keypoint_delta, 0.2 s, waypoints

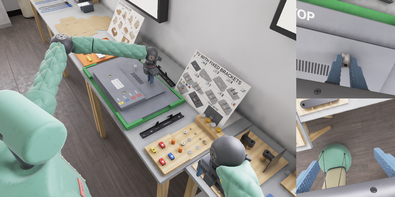R 210 729 335, 0 100 0, 54 0 -84, 110. L 18 960 1164, 0 100 0, 55 0 -84, 16. Camera 1019, 0 69 72, 100 0 0

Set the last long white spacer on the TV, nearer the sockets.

R500500500500500499500500499 L500501500506499491494499509
